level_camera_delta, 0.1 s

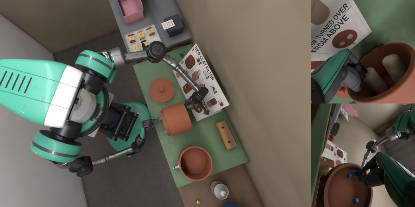R -91 1078 141, 92 -9 39, -38 -49 78, 0, tips 15 38 124, 16 52 126, 6 45 62, -10 43 56, -22 42 51. L 84 1086 211, -77 56 -30, -53 -83 -19, 0, tips 21 -44 80, 17 -48 125, 6 -43 74, -10 -40 66, -22 -39 60. Base. Camera 1191, -8 97 23, 100 9 0

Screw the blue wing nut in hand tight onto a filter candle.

R508500505500500502500t502511496i502488496m500500500r500500500l500500500 L499500500t500500500i500502499m500500501r500500500l500501500 B500500500
